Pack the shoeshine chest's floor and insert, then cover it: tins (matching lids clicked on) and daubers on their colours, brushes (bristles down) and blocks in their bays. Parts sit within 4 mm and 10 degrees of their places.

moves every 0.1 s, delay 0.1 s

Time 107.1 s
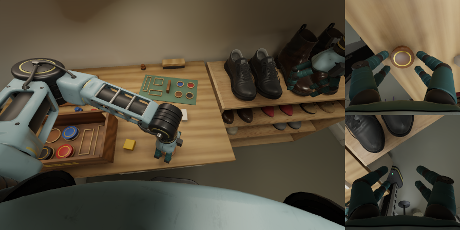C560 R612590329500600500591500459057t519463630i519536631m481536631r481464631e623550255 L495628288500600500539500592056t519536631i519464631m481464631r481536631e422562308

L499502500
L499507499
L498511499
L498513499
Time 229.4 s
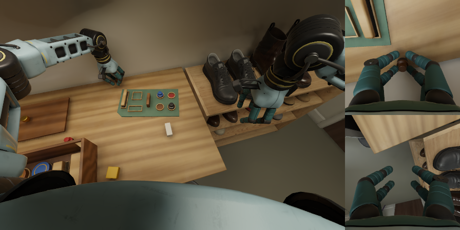C560 R558590303500600500509500600038t518473631i519527631m481527631r481474631e620552262 L427627376501600506400500506012t519514631i519486631m481484632r481516632e406549302

L511472491500503500500m500504499r500495499
L518477486500504500500m500505499
L526481481500506500500r500495499
L534486474499507500500r500494498
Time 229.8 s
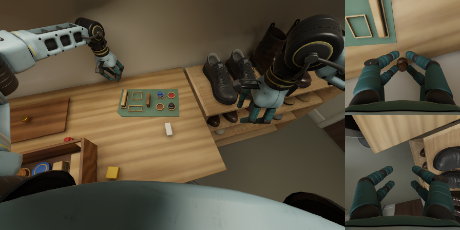C560 R558590303500600500509500600038t518473631i519527631m481527631r481474631e620552262 L430619374501600506400500509012t519514631i519486631m481484632r481516632e404545301

L542489468499509500500m500506498
L548493464499512500500e500488498
L552495461500513500500r500494498
L555497460499514500500m500507497
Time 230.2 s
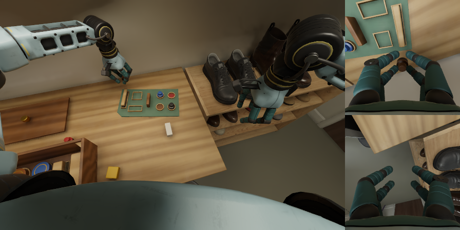C560 R558590303500600500509500600038t518473631i519527631m481527631r481474631e620552262 L446615363501600506402499521012t519514631i519486631m481484632r481516632e402540299

L555498459499514500500r500493497
L555499460499515499500m500507497
L554501460499514499500m500508497
L550504462499512499500r500492497
